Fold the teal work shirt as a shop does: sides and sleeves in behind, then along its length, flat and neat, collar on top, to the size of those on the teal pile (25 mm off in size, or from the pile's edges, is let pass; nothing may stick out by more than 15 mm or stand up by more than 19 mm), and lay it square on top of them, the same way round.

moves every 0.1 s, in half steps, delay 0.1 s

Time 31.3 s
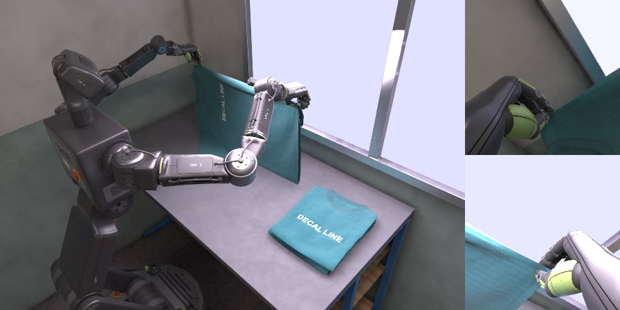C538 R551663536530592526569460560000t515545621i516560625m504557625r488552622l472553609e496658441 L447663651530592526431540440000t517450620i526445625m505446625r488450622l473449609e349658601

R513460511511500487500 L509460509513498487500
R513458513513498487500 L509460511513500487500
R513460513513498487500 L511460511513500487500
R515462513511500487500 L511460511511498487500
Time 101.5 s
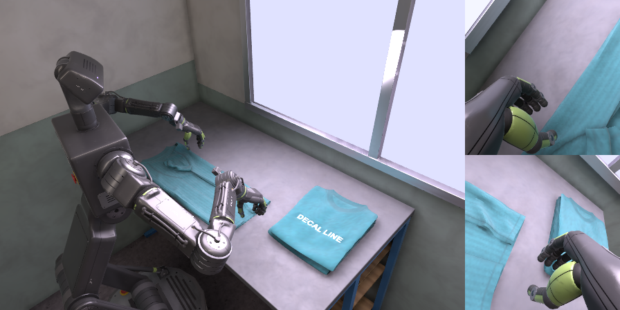C538 R500738470491599494584510553041t515519625i521574626m504575626r487575622l472577609e473681383 L442739582491599496407490466040t515480625i521426625m504425626r488425622l472423610e350680597

R496496500 B500488452
B500492467
B500496484
hold
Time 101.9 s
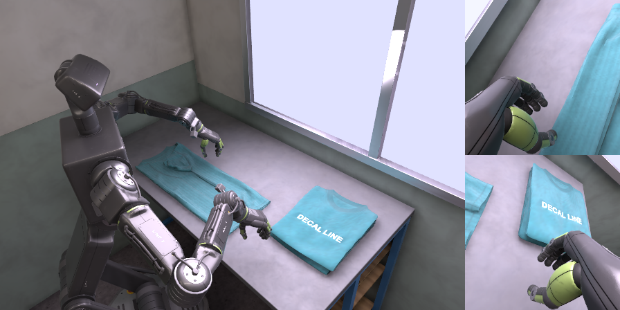C538 R502738446491599496591510540041t515519625i521574626m504575626r487575622l472577609e462681365 L461738566490599498403490480040t515480625i521426625m504425626r488425622l472423610e372680595

hold
hold
hold
hold
